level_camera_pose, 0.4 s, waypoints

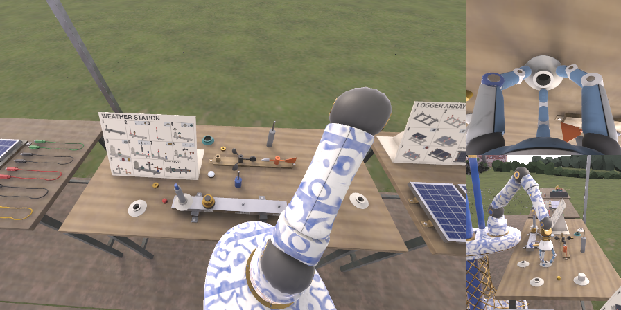R 371 732 418, 0 100 -1, -91 1 42, 48, tips 0 -31 147, 28 16 147, -28 16 147. Base. Head -14 50. Camera 754, 0 77 64, 100 0 0
R593683354500600499409501542048t500500500i500500500m500500500 B500500500 E500500

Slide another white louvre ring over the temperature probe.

R593683354501600499409501542037t500506500i495497500m505497500 E501500
